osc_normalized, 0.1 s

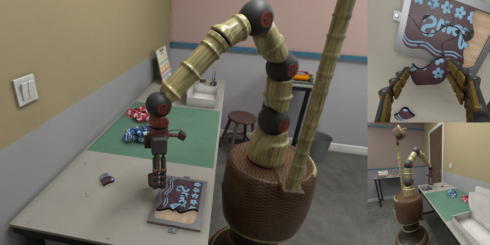R 472 245 80, 0 0 -100, -25 97 -1, 81. Base. Camera 346 977 653, 5 -90 -43, -100 -8 5

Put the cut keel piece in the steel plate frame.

[-0.075, 0.070, -0.007, -0.007, -0.004, 0.216, -0.19, 0.000, 0.000, 0.000]
